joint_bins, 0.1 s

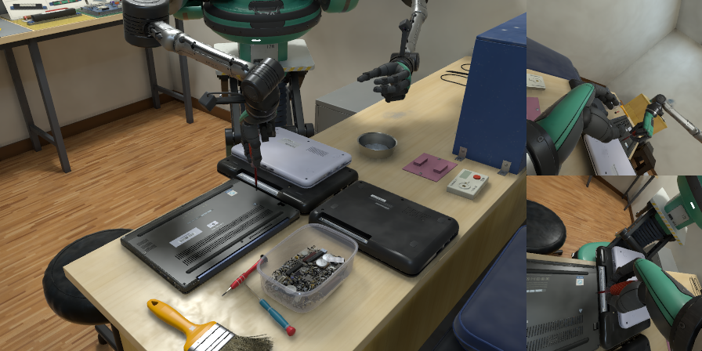R joints 93 17 -97 64 112 -102 -141, 490 -70 98, 7 8 -99, -99 -13 -8, 9, tips 16 33 124, 24 58 125, 6 56 125, -10 43 56, -22 42 51. L joints -66 59 31 138 41 22 95, 363 211 207, 37 -93 -2, -93 -36 -3, 42, tips 15 -18 124, 23 -75 126, 6 -75 125, -10 -40 66, -21 -39 60. Torso joints 228. Base. Camera 1373 -137 584, -85 8 -51, 11 99 -2

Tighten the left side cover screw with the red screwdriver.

128 128 128 128 128 128 128 2 128 128 128 128 128 128 128 128 128 128 128 128 128 128 128 128 128 128 128 128 128 128 112 128 128 128 128 128 128 128 128 128 128 128 128 128 128 128 128 128 128 128
